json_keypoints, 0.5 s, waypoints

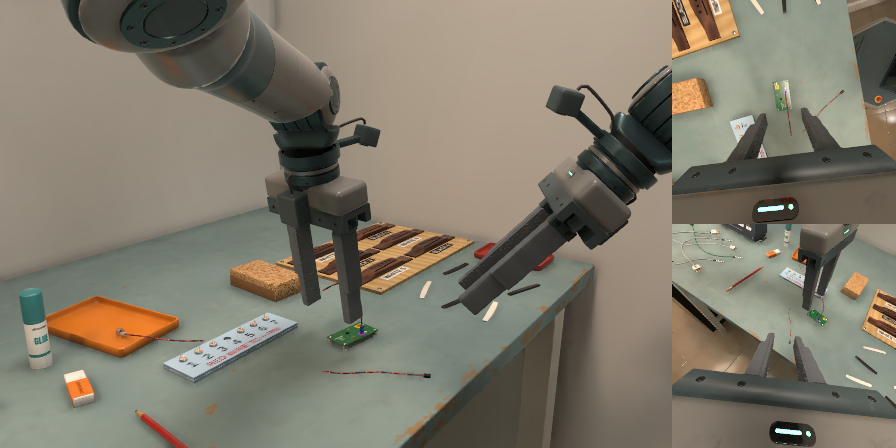R 362 300 922, 31 60 -74, 89 -46 1, 36. L 508 417 863, 9 -15 -99, -88 -47 -1, 64. Camera -168 605 1167, 92 -27 -28, -28 -96 -1
{"right": {"points": [324.8, 228.4, 1010.6, 337.2, 313.1, 921.9, 387.3, 287.4, 922.2]}, "left": {"points": [497.1, 435.1, 981.5, 470.5, 397.7, 862.9, 544.6, 437.2, 863.5]}}

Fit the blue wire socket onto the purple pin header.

{"right": {"points": [324.4, 228.1, 1010.6, 337.0, 312.8, 921.9, 387.1, 287.1, 922.3]}, "left": {"points": [494.4, 439.7, 1013.1, 467.4, 401.2, 895.0, 541.5, 440.8, 895.0]}}
